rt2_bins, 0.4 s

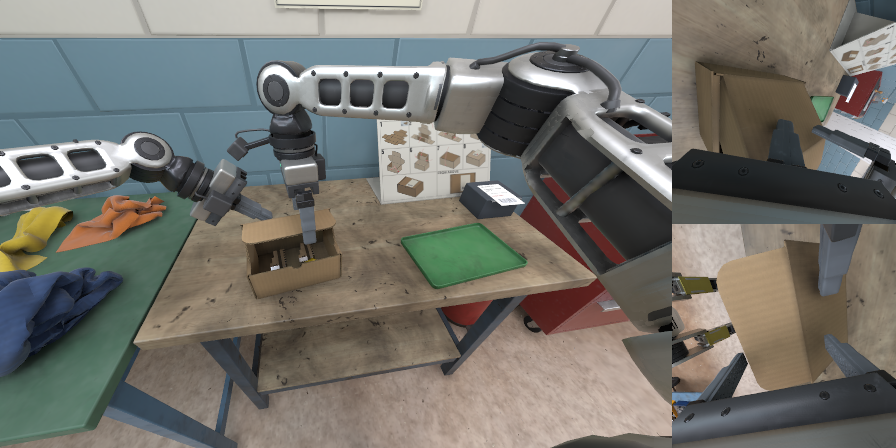R 460 -37 187, -9 0 -100, 99 7 -9, 108. L 522 37 160, 5 -72 -69, 4 -69 72, 0. Base. Head -13 39. Camera 123 -20 446, 75 -18 -63, -23 -97 0

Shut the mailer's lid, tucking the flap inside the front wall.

0 134 129 117 128 120 128 5 127 127 128 128 128 129 255 128 128 128 128 128
